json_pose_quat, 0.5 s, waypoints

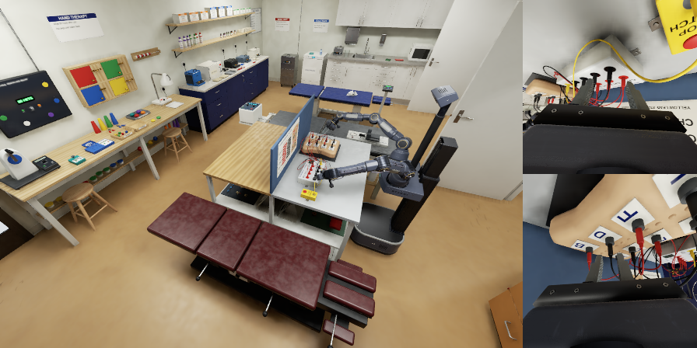R 766 -252 150, 49 49 -72, -71 70 0, 26. L 647 423 119, 49 -49 -72, 70 71 0, 60. Base. Camera 474 1802 1270, 34 -69 -64, -90 -43 -2
{"right": {"position": [0.766, -0.252, 0.150], "rotation": [0.347, -0.356, 0.856, 0.144], "gripper": 0.026}, "left": {"position": [0.647, 0.423, 0.119], "rotation": [0.345, 0.351, 0.859, -0.142], "gripper": 0.060}, "base": [0.000, 0.000, 0.000]}

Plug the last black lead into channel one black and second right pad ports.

{"right": {"position": [0.701, -0.317, 0.206], "rotation": [0.346, -0.357, 0.856, 0.145], "gripper": 0.062}, "left": {"position": [0.580, 0.488, 0.201], "rotation": [0.345, 0.352, 0.859, -0.142]}}
